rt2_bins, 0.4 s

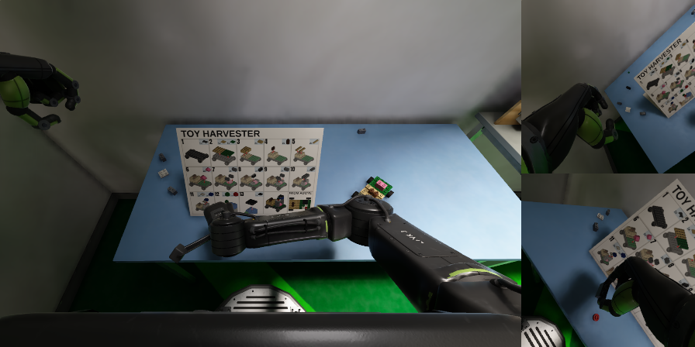R 321 125 826, 0 0 -100, 90 44 0, 16, tips 15 23 124, 15 64 125, 7 44 67, -9 40 59, -21 40 54. L 402 361 1167, -1 -1 -100, -99 17 1, 12, tips 17 -28 106, 17 -66 107, 6 -44 74, -10 -40 66, -21 -39 59. Base. Head 0 54. Camera 95 4 1417, 59 0 -81, 0 -100 0

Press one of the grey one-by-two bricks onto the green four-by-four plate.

0 147 57 147 127 128 94 252 128 128 128 128 128 128 128 129 126 127 129 127 128 129 126 128 128 128 128 128 128 223 128 128 128 128 128 128 128 128 128 128 128 128 128 128 128 128 128 128 128 128
